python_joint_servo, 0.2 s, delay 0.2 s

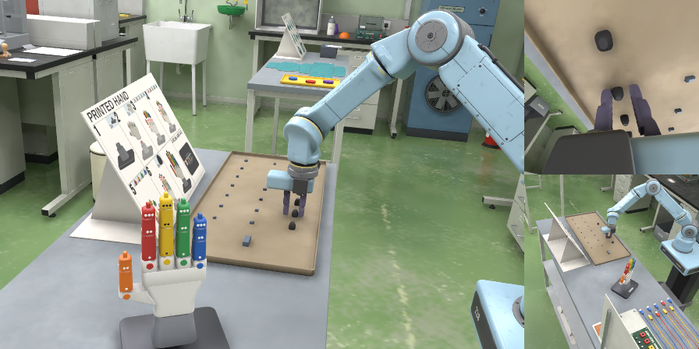R joints 43 50 19 92 -35 49 -118, 542 -292 921, 0 0 -100, 100 2 0, 23. Torso joints 583. Base. Camera 457 792 1430, 15 -92 -37, -98 -19 7
arm.servo_j([0.758, 0.866, 0.335, 1.609, -0.604, 0.857, -2.060])
arm.gripper.move(0.023)
torso.move(0.583)
base.move(0.000, 0.000, 0.000)

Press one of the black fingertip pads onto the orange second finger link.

arm.gripper.move(0.000)
